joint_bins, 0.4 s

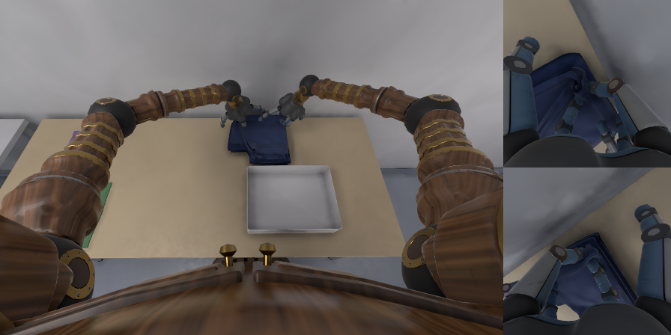R joints 38 72 -108 73 80 -48 -150, 824 -183 877, 24 25 -94, -95 -12 -27, 3, tips 0 -13 178, 115 0 177, -1 10 174, -116 0 177. L joints 22 68 -102 73 59 -55 -106, 826 18 879, 32 -14 -94, 93 23 28, 3, tips 0 11 177, 115 0 177, 0 -12 176, -115 0 177. Torso joints 479. Base. Camera 103 -3 1704, 46 -1 -89, -3 -100 0

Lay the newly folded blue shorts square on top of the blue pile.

128 128 129 127 128 128 128 0 128 105 142 146 128 117 129 155 148 111 128 118 128 128 128 128 129 128 127 0 128 149 142 145 128 119 128 101 149 110 128 118 128 128 128 128
